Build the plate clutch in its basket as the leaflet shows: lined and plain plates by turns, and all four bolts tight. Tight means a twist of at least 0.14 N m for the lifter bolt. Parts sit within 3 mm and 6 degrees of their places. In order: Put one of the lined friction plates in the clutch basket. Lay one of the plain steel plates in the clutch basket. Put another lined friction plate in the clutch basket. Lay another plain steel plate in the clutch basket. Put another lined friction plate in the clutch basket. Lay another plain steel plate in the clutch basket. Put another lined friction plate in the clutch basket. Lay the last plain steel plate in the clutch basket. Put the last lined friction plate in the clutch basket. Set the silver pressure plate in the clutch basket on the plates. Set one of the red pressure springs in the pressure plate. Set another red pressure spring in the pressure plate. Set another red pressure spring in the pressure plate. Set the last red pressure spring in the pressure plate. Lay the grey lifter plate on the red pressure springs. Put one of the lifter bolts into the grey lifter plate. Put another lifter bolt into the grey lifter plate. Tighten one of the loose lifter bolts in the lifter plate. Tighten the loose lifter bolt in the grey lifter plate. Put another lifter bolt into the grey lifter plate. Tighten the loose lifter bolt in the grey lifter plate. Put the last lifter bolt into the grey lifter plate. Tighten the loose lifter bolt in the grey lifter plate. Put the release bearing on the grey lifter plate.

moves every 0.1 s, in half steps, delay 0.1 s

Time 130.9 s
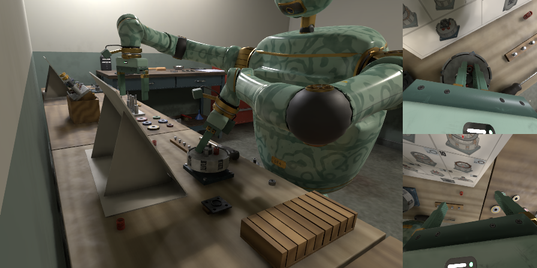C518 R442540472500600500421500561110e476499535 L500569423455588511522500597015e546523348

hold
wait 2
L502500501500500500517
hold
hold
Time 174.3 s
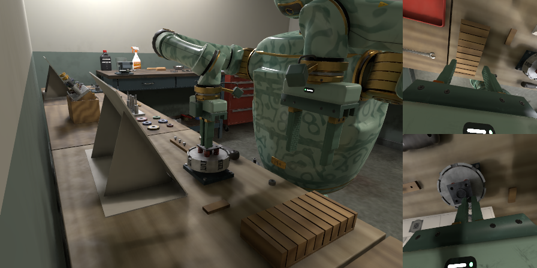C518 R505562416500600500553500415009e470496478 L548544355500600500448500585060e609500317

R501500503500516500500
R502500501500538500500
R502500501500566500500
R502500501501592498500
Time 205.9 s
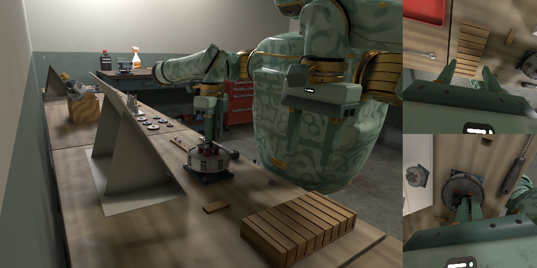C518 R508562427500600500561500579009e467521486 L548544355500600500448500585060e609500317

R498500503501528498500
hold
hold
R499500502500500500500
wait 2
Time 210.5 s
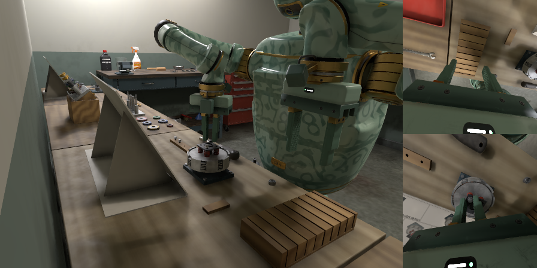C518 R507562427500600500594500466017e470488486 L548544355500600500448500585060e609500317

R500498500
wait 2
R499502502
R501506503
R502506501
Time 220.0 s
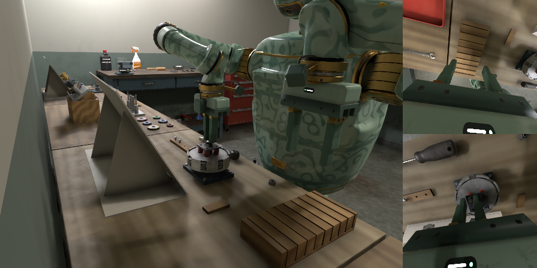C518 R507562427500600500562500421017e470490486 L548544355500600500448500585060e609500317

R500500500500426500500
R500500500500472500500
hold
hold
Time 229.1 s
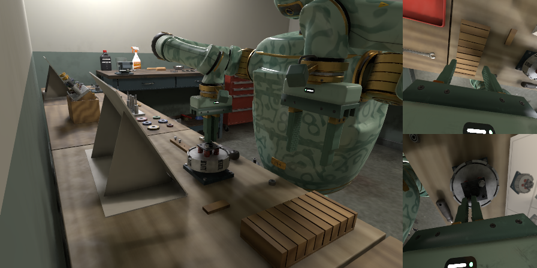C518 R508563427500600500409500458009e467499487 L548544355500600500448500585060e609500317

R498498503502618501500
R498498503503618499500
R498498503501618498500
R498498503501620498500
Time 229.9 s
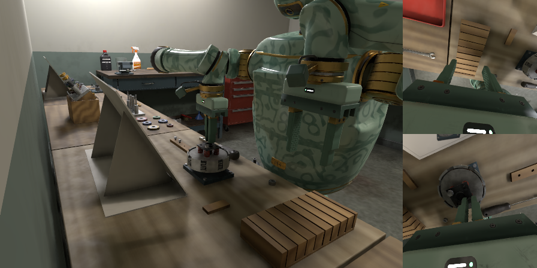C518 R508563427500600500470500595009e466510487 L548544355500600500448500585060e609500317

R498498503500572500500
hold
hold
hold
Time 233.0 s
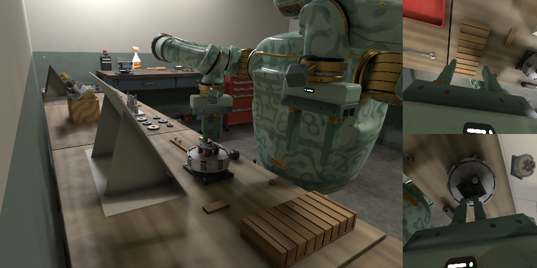C518 R507562428500600500404500472017e467499487 L548544355500600500448500585060e609500317

R501504503
hold
hold
hold
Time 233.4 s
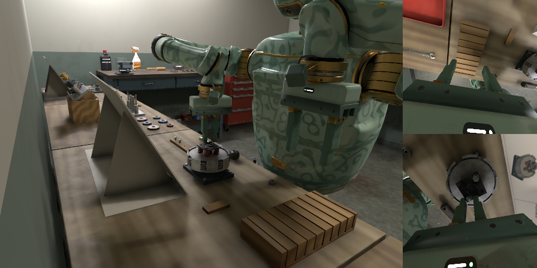C518 R507563428500600500404500471017e467499488 L548544355500600500448500585060e609500317

R502500501500500500483
hold
hold
hold
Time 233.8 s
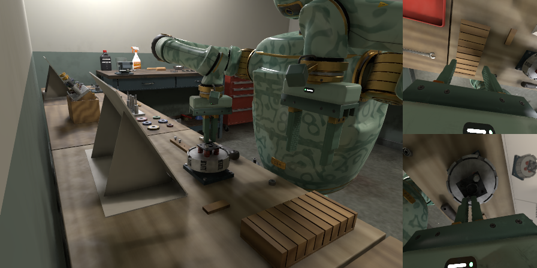C518 R507563429500600500404500471009e467499488 L548544355500600500448500585060e609500317

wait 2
R502498501500542500500
R502498501500582500500
R504498500501602498500
R503498499501604498500
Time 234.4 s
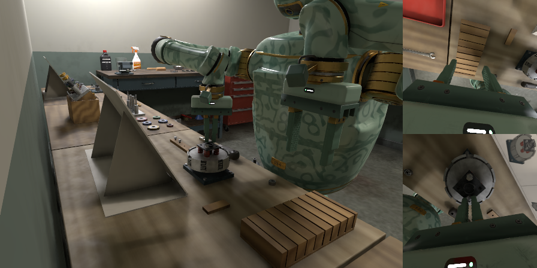C518 R508563429500600500400500507009e467501488 L548544355500600500448500585060e609500317

R503498499500604500500
R501498498500596500500
R498498499500560500500
R497498501500524500500
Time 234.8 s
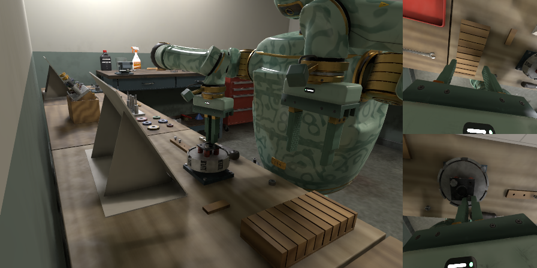C518 R509563428500600500428500570009e466506487 L548544355500600500448500585060e609500317

hold
hold
hold
R499500502500500500500
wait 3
R500500500500500500500
hold
hold
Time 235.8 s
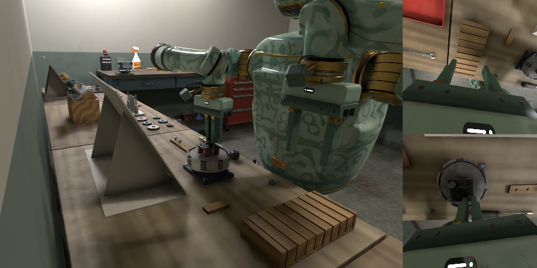C518 R509563428501600500432500573009e466507487 L548544355500600500448500586060e609500317

hold
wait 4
R500500500500500500510
R500500500500500500508
R502500501500496500500
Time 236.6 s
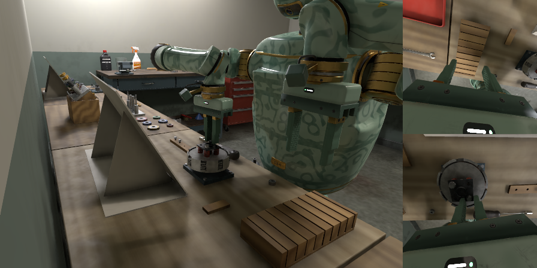C518 R509563428501600500432500573018e466507487 L548544355500600500448500585060e609500317

R499498502499464502500
R495498504499428502500
R494498503499408502500
R496498502499404502500
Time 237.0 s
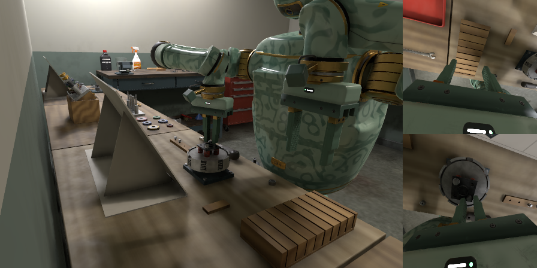C518 R508563428500600501411500546017e467505487 L548544355500600500448500585060e609500317

R497498501499404502500
R497498501499408502500
R497500501500440500500
R499500502500476500500
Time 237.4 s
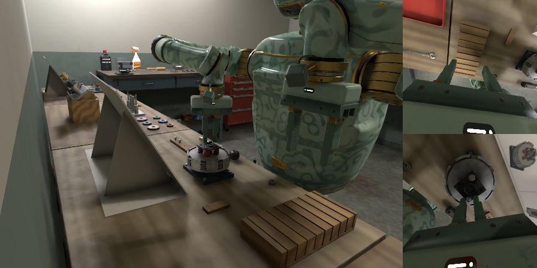C518 R507563428499600500402500482017e467500488 L548544355500600500448500585060e609500317

hold
hold
R500498500500500500483
hold
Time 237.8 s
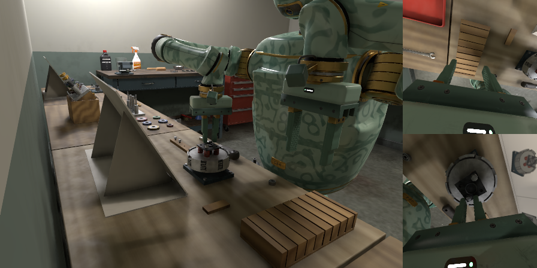C518 R507563429500600500403500477012e467499488 L548544355500600500448500585060e609500317

hold
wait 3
R500498500500540500500
R503498499500580500500
R503498499500598500500
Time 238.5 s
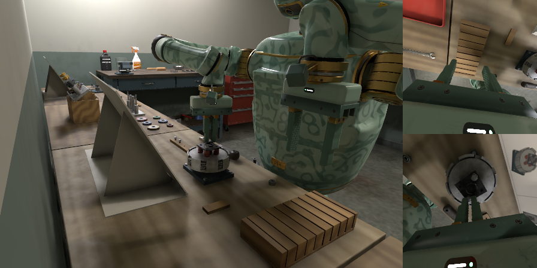C518 R507563429500600501401500486009e467500488 L548544355500600500448500585060e609500317

R503498499498598499500
R501498498500598500500
R501498498501594498500
R499498497500562500500
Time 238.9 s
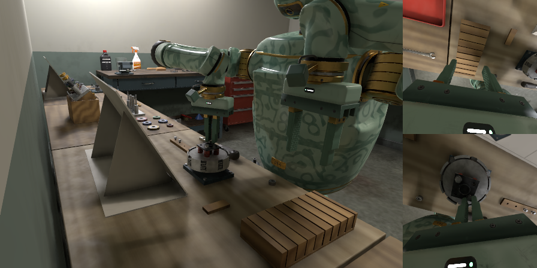C518 R509563429500600500414500552010e467505487 L548544355500600500448500585060e609500317

R497500501500526500500
hold
hold
hold
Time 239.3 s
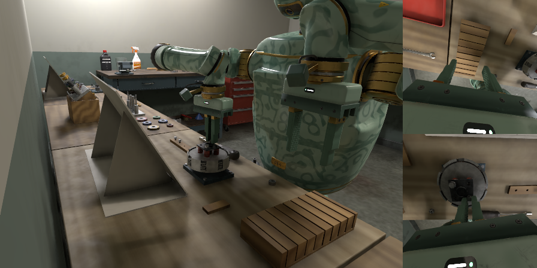C518 R509563428501600500431501572010e466507487 L548544355500600500448500585060e609500317

R499500502500500500500
hold
hold
hold
R500500500
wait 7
R500500500500500500510
R500500500500500500507
hold
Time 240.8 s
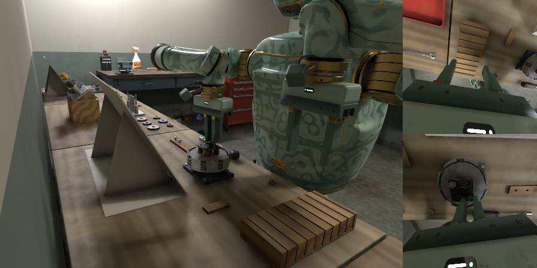C518 R509563428501600500431500572020e466507487 L548544355500600500448500585060e609500317

R502498501
hold
R499486502499502502500
R497474501499498502500
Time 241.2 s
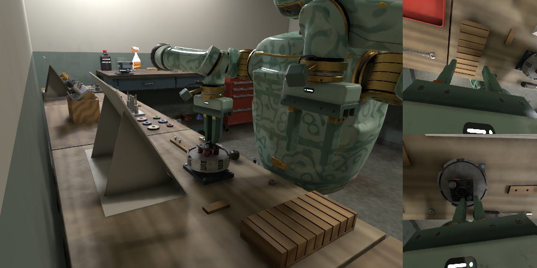C518 R509563428501600500431500572017e466507487 L548544355500600500448500585060e609500317

R498478496499460502500
R498492492502416501500
R496498486501394503500
R497500485499388502500
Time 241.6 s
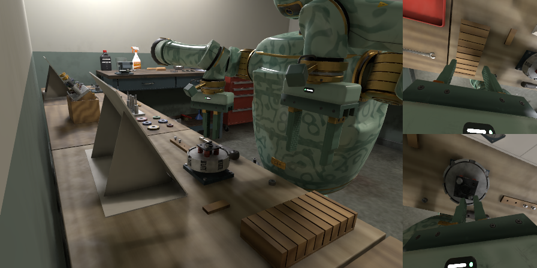C518 R508560427500600501409500541017e467502486 L548544355500600500448500585060e609500317

R496498486497388501500
R496498486500388500500
R496498486500388500500
R497500485499388502500
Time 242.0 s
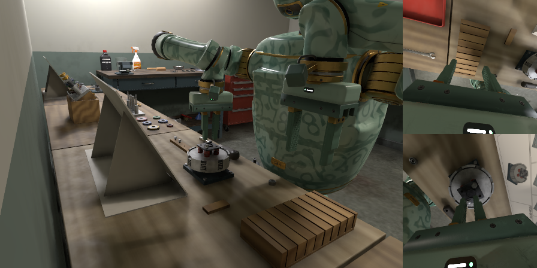C518 R507560424500600501408500462017e468497484 L548544355500600500448500585060e609500317

R496500486497388501500
R498498487499388502500
R496498486499388502500
R497498485499388502500
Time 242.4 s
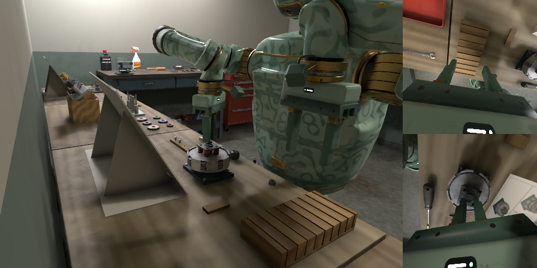C518 R506560421500600500464500407017e470493482 L548544355500600500448500586060e609500317

R498500487500386500500
R498500487500388500500
R496500486499388502500
R496500486499388502500
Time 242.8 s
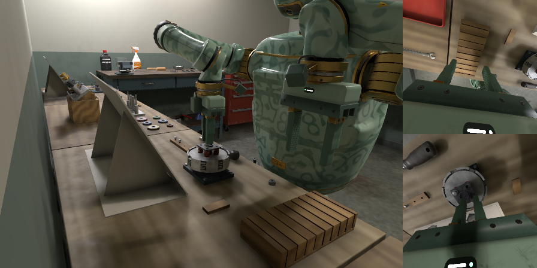C518 R505560418500600500544500410017e471490480 L548544355500600500448500586060e609500317

R498506492499400502500
R501514498500416500500
R502512501500450500500
hold
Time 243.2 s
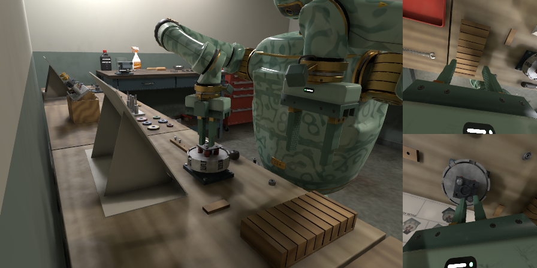C518 R505562416500600500590500457017e472488478 L548544355500600500448500586060e609500317

hold
R500500500500500500500
hold
hold
hold
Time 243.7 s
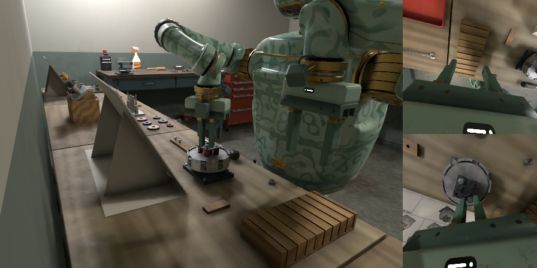C518 R505562416500600500592500460017e472488477 L548544355500600500448500585060e609500317

R502498501500506500483
R502498501500516500500
R502500501500540500500
R499500502500568500500
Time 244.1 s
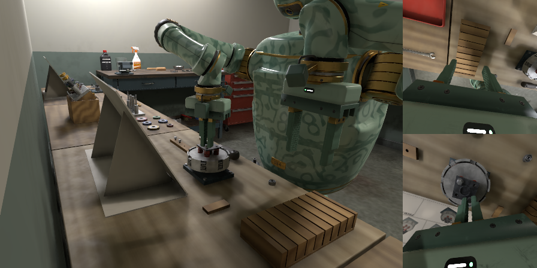C518 R505562416500600500588500452009e472488477 L548544355500600500448500585060e609500317

R499500502500596500500
R499500502501614498500
R499500502501620498500
R499500502501622498500
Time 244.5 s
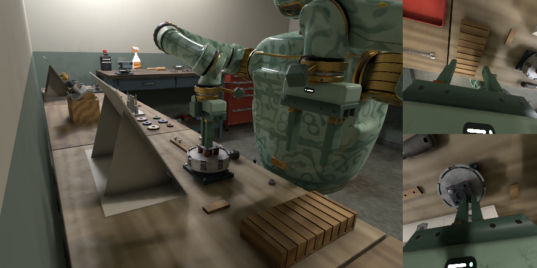C518 R505562416500600500535500406009e471491478 L548544355500600500448500585060e609500317

R499500502500622500500
R500500500500622500500
R500500500501622498500
R500500500501622498500
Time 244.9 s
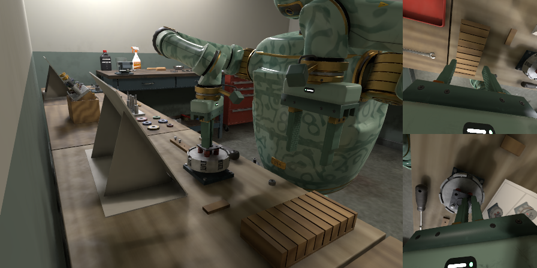C518 R505562416500600500449500414009e470494478 L548544355500600500448500585060e609500317

R500500500501622498500
R500500500500624500500
R500500500500622500500
R497500501500622500500e495532501
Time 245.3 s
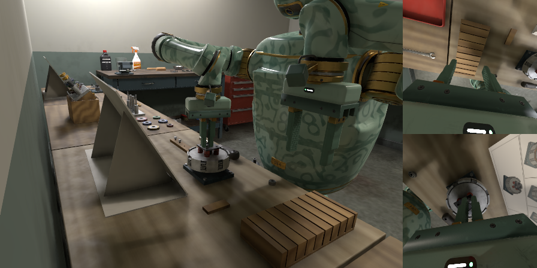C518 R505562416500600500401500485009e469499478 L548544355500600500448500586060e609500317

R497500501501624498500
R497500501501624498500
R497500501500622500500
R497500501500622500500
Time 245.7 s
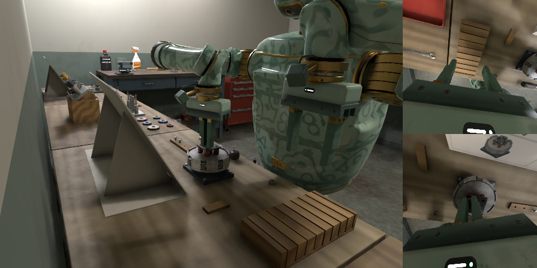C518 R505562416500600500426500567009e468505478 L548544355500600500448500585060e609500317

R497500501500622500500
R497500501501622498500
R497500501501622498500
R496500502503624499500
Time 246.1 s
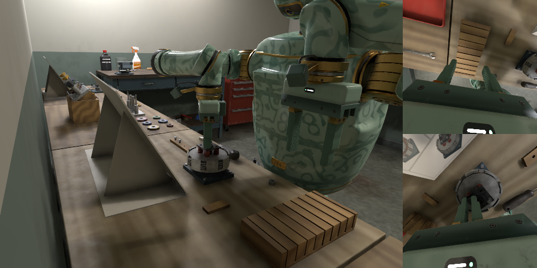C518 R505562416500600500505500600009e468511478 L548544355500600500448500585060e609500317

R496500502503624499500
R496500502501614498500
R496500502500572500500
R496500502502528501500
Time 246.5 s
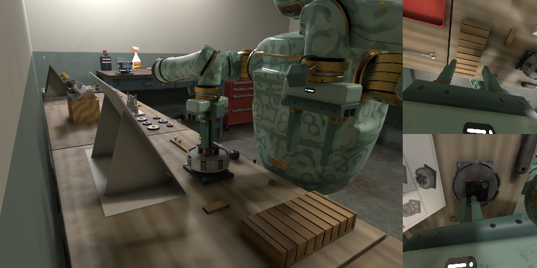C518 R505562416501600500577500563009e468518478 L548544355500600500448500585060e609500317

hold
hold
R499500502500500500500
hold
hold
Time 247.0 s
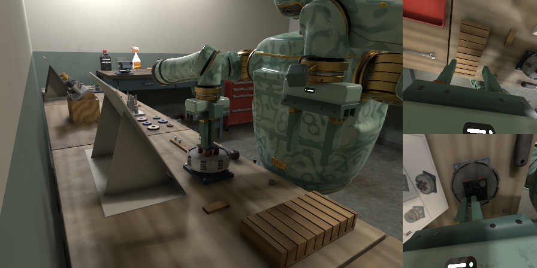C518 R505562416501600500581499559009e468519477 L548544355500600500448500585060e609500317

hold
R500500500500500500500
hold
hold
hold
R500500500500500500500
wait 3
R499500502500494500510
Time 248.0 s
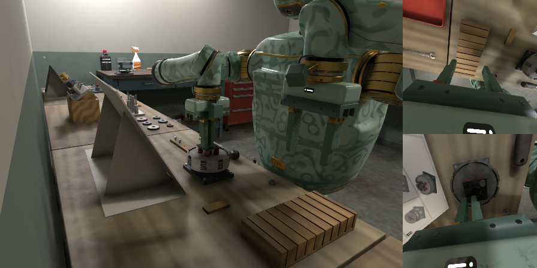C518 R505562416501600500581499558009e468519477 L548544355500600500448500586060e609500317

R496500502501482503508
R498500503501456503500
R502498501499430502500
R502498501499404502500
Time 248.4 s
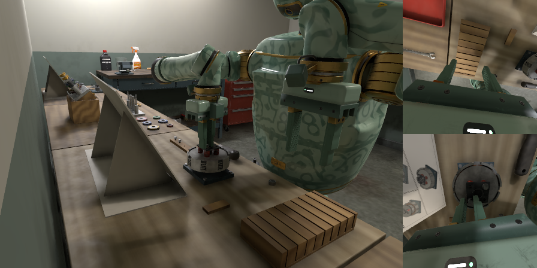C518 R505562416500600500567500575017e468518478 L548544355500600500448500585060e609500317

R500498500499388502500
R500498500500380500500
R502498501500378500500
R502498501499378502500
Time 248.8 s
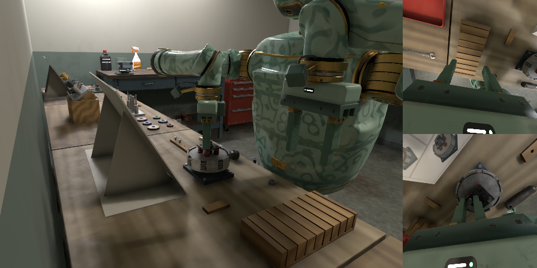C518 R505562416500600501492499600017e468511478 L548544355500600500448500585060e609500317

R502500501497376501500
R500498500497378501500
R500498500499378502500
R500498500499378502500
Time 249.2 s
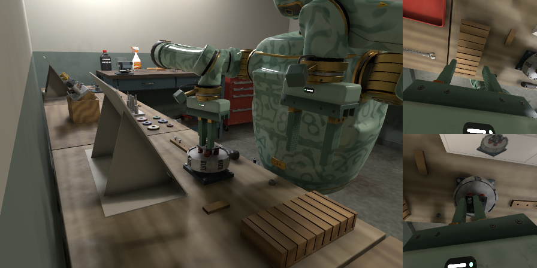C518 R505562416500600500417500556017e468504478 L548544355500600500448500585060e609500317

R502500501500378500500
R502498501499378502500
R500498500499378502500
R500498500499378502500
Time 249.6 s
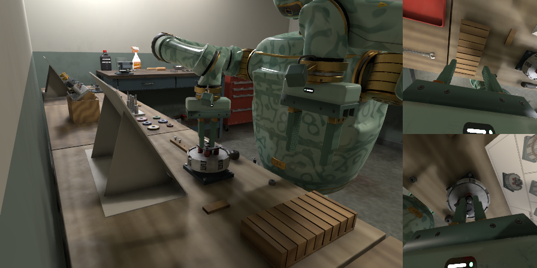C518 R505562416500600500404500471017e469499478 L548544355500600500448500586060e609500317

R502498501500378500500
R502500501500378500500
R500500500499378502500
R500498500499378502500
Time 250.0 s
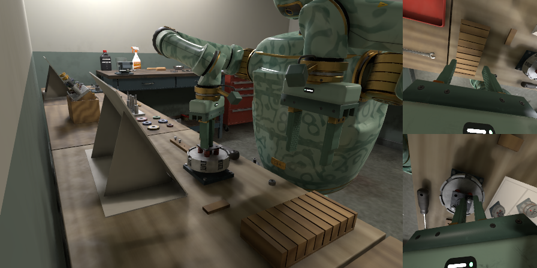C518 R505562416500600500462500408017e470494478 L548544355500600500448500585060e609500317

R501498503499376502500
R502498501500378500500
R500500500500378500500
R500500500499378502500
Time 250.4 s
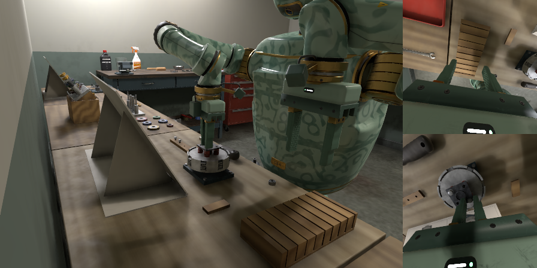C518 R505562416500600500548500412017e471490478 L548544355500600500448500585060e609500317

R502498501499386502500
R502498501499428502500
R500498500500472500500
hold
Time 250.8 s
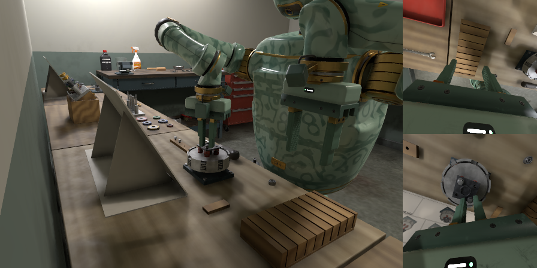C518 R505562416500600500591500459017e472488477 L548544355500600500448500585060e609500317

hold
R502500501
hold
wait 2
R502498501500506500483
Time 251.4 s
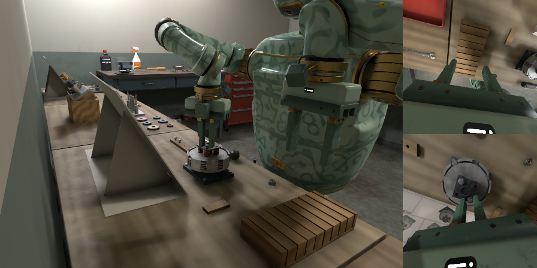C518 R505562416500600500592500460017e472488477 L548544355500600500448500585060e609500317

R502498501500516500500
R499498502500542500500
R499498502500568500500
R499500502500594500500
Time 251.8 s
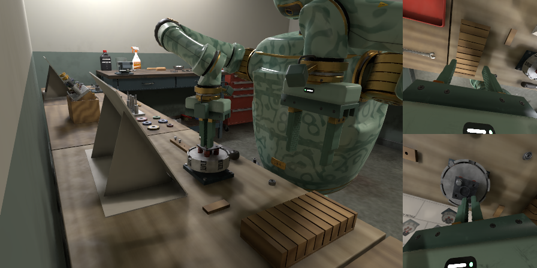C518 R505562416500600500585500447009e472488477 L548544355500600500448500585060e609500317

R499500502501614498500
R499500502501620498500
R499500502501622498500e492526502
R499500502501624498500
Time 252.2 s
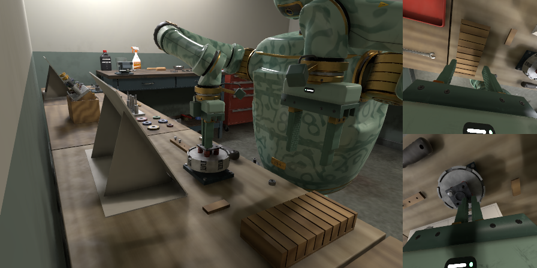C518 R505562416500600500525500403009e471491478 L548544355500600500448500585060e609500317

R499500502501622498500
R499500502501622498500
R499500502500622500500
R499500502500624500500
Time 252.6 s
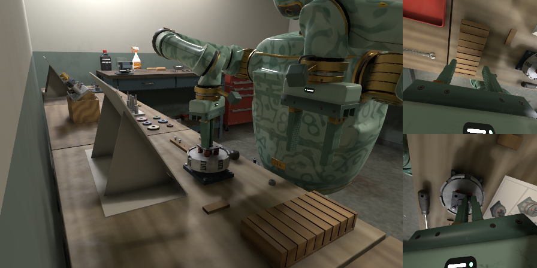C518 R505562416500600500441500420009e470496478 L548544355500600500448500585060e609500317

R499500502501622498500
R499500502501622498500
R499500502501622498500
R499500502501624498500
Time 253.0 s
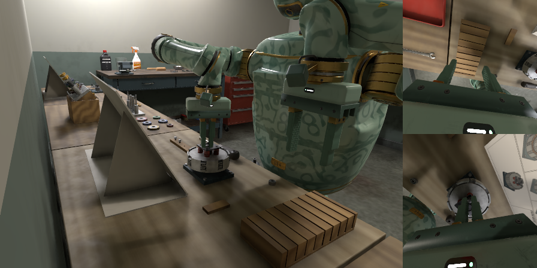C518 R505562416500600500400500495009e469500478 L548544355500600500448500585060e609500317

R497500501501624498500
R497500501501624498500
R497500501501622498500
R497500501503622499500
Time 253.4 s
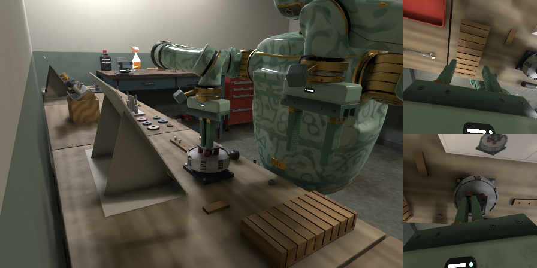C518 R505562416500600500434500575009e468506478 L548544355500600500448500585060e609500317

R497500501503622499500
R497500501500624500500
R497500501500624500500
R496500502501622498500
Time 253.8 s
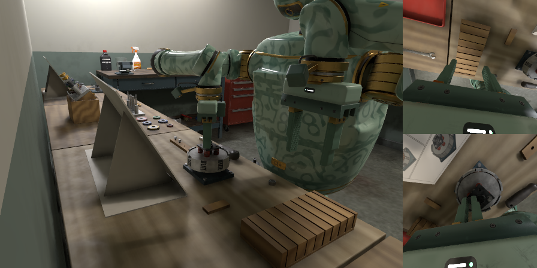C518 R505562416500600500517500599009e468512478 L548544355500600500448500585060e609500317

R496500502501614498500
R496500502502574501500
R496500502502528501500
hold
